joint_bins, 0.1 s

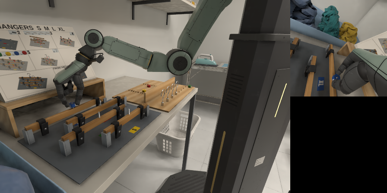R joints -69 19 91 15 -78 -26, 230 585 93, 2 -3 -100, -10 99 -3, 6, tips 21 39 149, 21 75 151, 8 54 76, -13 51 67. Torso joints 683. Base. Camera -430 551 346, 86 -37 -36, -39 -92 2

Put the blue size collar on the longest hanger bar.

128 128 127 128 129 128 0 128 128 128 128 128 128 128 128 128 128 128 128 128 128 128 128
